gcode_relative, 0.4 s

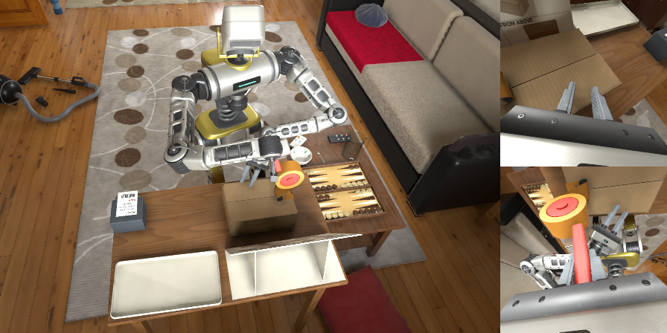R 397 -52 342, -41 42 -81, -31 -90 -31, 22. L 310 -101 126, 37 -64 -68, -87 -50 0, 30. Base. Camera 1025 -552 1215, -54 35 -76, 50 86 4

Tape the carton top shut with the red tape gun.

T1 G91 G1 X-28.9 Y-82.6 Z-9.5 A8.7 B-3.2 C-0.3 S11.4
T2 G91 G1 X-0.8 Y-0.1 Z-14.1
